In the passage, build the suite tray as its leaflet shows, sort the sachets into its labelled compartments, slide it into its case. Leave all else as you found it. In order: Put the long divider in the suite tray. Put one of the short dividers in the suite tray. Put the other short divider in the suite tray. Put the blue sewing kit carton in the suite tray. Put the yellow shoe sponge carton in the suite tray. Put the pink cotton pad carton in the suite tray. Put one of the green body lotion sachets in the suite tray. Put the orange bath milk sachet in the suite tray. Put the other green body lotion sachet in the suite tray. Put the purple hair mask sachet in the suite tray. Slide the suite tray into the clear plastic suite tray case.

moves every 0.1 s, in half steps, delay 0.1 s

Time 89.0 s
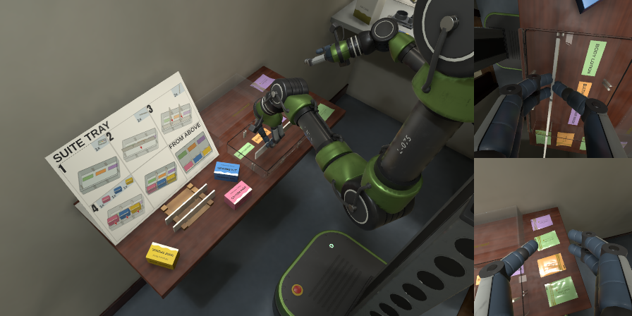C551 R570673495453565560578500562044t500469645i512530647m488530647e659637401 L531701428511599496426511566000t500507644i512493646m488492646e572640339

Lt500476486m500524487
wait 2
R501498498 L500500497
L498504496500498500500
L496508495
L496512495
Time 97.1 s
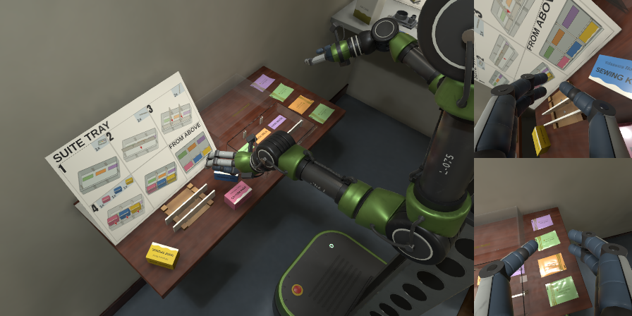C551 R570673495452564560578500562044t500469645i512530647m488530647e659637401 L488696398413546520550583525017t500518646i512484646m488484647e587638324

L467504470539412469500
L470506474539412469500
L472504478539412469500
L475504480538414470500
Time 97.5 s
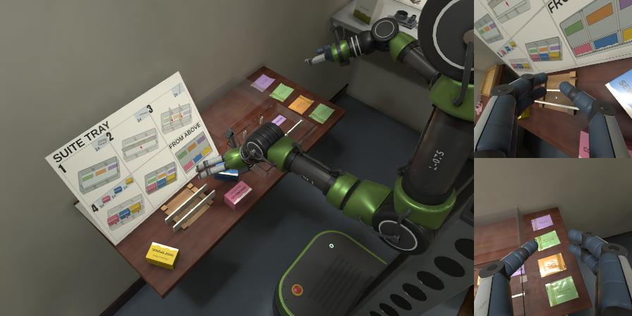C551 R570673495452564560578500562044t500469645i512530647m488530647e659637401 L483698393420559491541566563017t500518646i512484646m488484647e582639330

L475502483538414470500
L477502484538414470500
L476504486539414469500
L476504486539414469500
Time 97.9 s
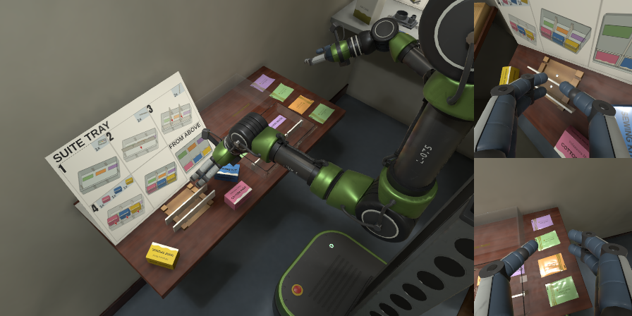C551 R570673495452564560578500562044t500469645i512530647m488530647e659637401 L479699389440575471514545588017t500518646i512484646m488484647e575640336

L475506483539414469500
L473508479539414469500
L471510475541414470500
L469514471541414470500
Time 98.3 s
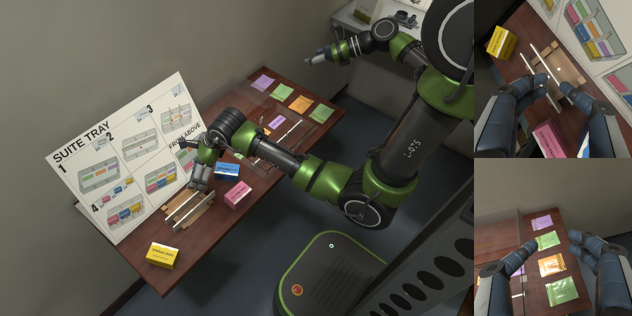C551 R570673495452564560578500562044t500469645i512530647m488530647e659637401 L475701387469589467477527594017t500518646i512484646m488484647e568640342

L470518467541416470500
L470522462539422471500
L475520463533434477500
L481518465527446482500
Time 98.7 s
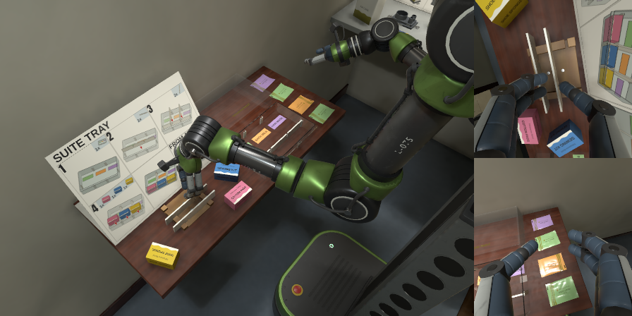C551 R570673495452564560578500562044t500469645i512530647m488530647e659637401 L471704382497598480441514579017t500518646i512484646m488484647e561639344

L487514474521462488500
L492510480513474492500
L496506488508486496500
hold
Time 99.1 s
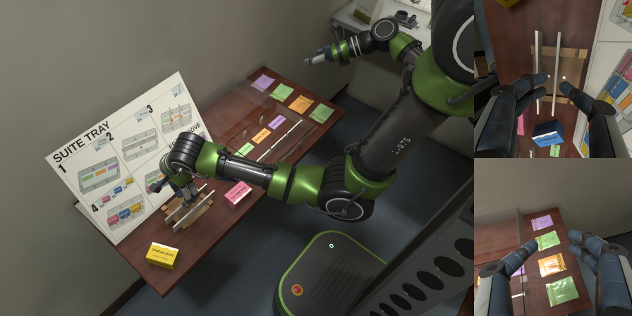C551 R570673495452564560578500562044t500469645i512530647m488530647e659637401 L469706378507599492426511567017t500518646i512484646m488484647e559639343

hold
hold
L500514503
L501528506
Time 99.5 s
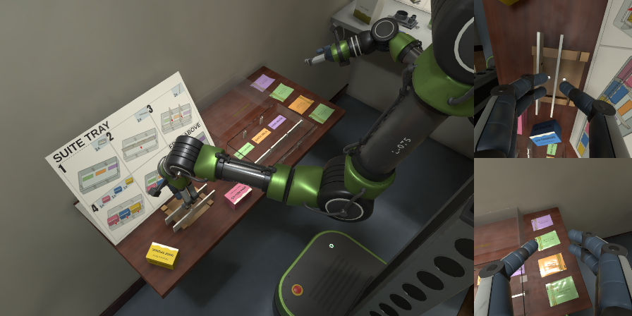C551 R570673495453564560578500562044t500469645i512530647m488530647e659637401 L469707378508599493425511565017t500518646i512484646m488484647e559639343

L501538506
L501538506
L502528501
L502516501
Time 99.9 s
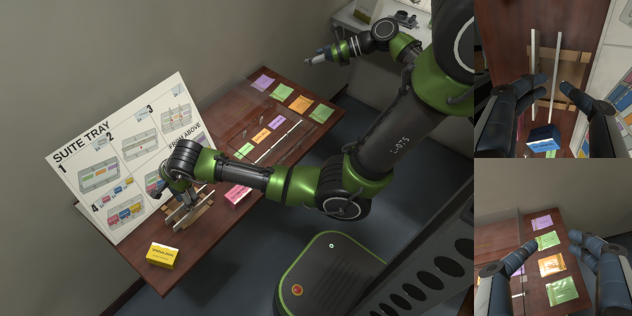C551 R570673495453564560578500562044t500469645i512530647m488530647e659637401 L468712379508599493425511565017t500518646i512484646m488484647e557639344

L503506500
hold
hold
Lt500495500i500504500m500504500
L501502498t500494500m500505500
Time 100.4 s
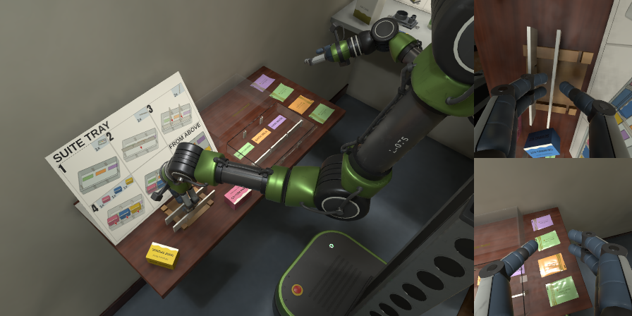C551 R570673495453564560578500562044t500469645i512530647m488530647e659637401 L469714379508599493425511565017t500518646i512484646m488484647e557639344

Lt500494500i500505500m500505500
Lt500494500i500505500m500505500
Lt500494500i500505500m500505500
L503494500t500494500i500505500m500505500
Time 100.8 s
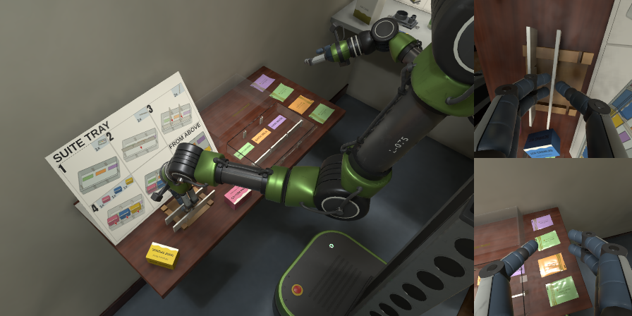C551 R570673495453564560578500562044t500469645i512530647m488530647e659637401 L469714379508599493425511565004t500511646i512489647m488489647e557639344

L503474500t500499500i500505500m500506500
L504452501500502500500t500493497i500504498m500505498
L511436508500510500500t500482490i500512494m500513493
L522430520500522500500t500472482i500519489m500519488
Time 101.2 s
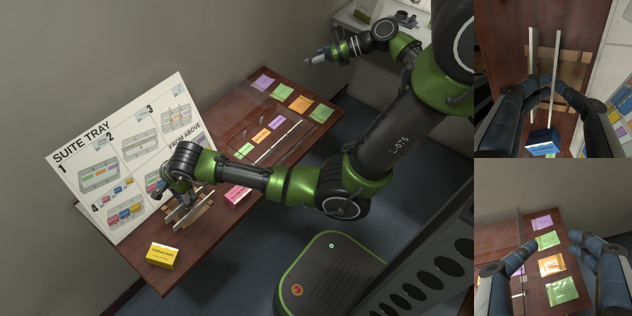C551 R570673495453564560578500562044t500469645i512530647m488530647e659637401 L469710379508599493425511566000t500509646i512492647m488492647e559639343

L548434546500542497500t500472481i500521488m500521488
L573442573500562497500t500473483i500522489
L598454598501578496500m500522489
L613462611501588496500i500522488
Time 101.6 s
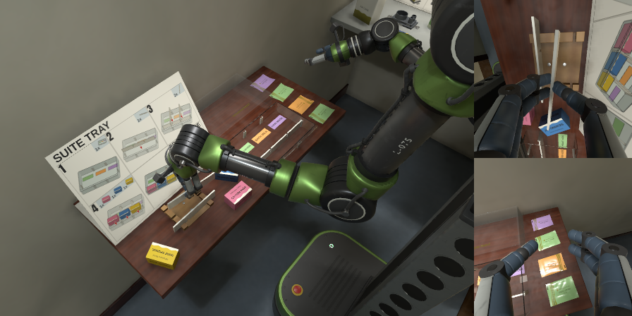C551 R570673495453564560578500562044t500469645i512530647m488530647e659637401 L476700386507599491442511581000t500506644i512492646m488492646e562639343

L620470618501590496500
L625478622501590496500
L626484623502590494500
L627490626502590494500
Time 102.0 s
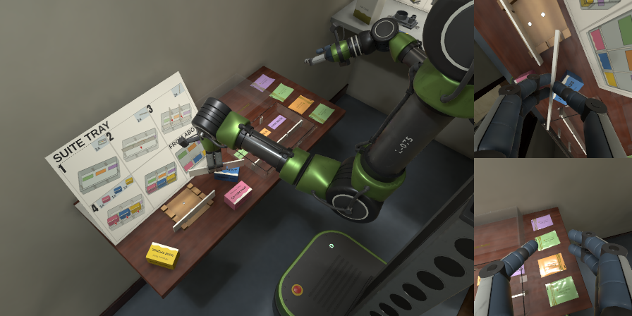C551 R570673495453564560578500562044t500469645i512530647m488530647e659637401 L494696405503599488486512598000t500506644i512492646m488492646e565640344

L627496626502592494500
L626504623502592494500
L619514615502588494500
L607522602502580494500
